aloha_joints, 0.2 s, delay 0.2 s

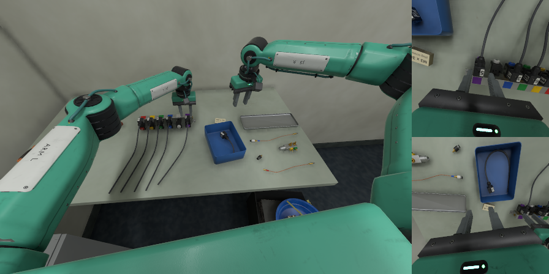R joints 105 45 -106 96 -83 80 -139, 639 -252 1085, 9 2 -100, -16 99 1, 38. L joints 85 -2 -97 41 -88 81 -143, 757 -16 954, 0 0 -100, 10 100 0, 37. Torso joints 697. Camera 134 -16 1484, 64 -11 -76, -17 -99 0
[1.483, -0.029, -1.696, 0.710, -1.540, 1.418, -2.495, 0.34, 1.841, 0.785, -1.852, 1.676, -1.449, 1.389, -2.434, 0.35, 0.697]

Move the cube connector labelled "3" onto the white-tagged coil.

[1.504, 0.141, -1.692, 0.851, -1.537, 1.425, -2.524, 0.34, 1.841, 0.787, -1.852, 1.676, -1.449, 1.389, -2.435, 0.35, 0.697]
